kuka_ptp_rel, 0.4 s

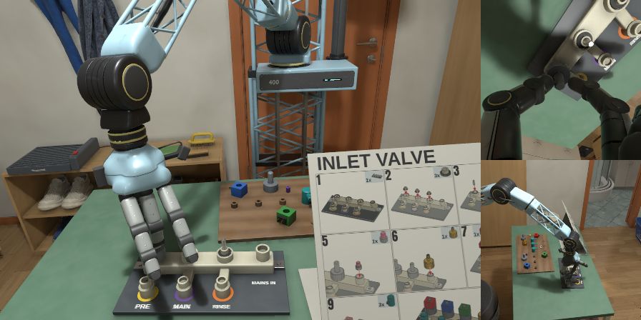R joints 25 59 7 67 -3 53 -56, 869 -292 94, 5 4 -100, 80 60 7, 20, tips 0 -23 176, 30 124 157, 0 21 178, -30 125 156. Torso joints 555. Base. Camera 1335 -63 458, -90 -10 -42, -9 99 -6

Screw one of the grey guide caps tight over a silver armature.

PTP_REL {A1 4.32, A2 2.35, A3 8.91, A4 -3.23, A5 -8.81, A6 5.05, A7 -35.34}
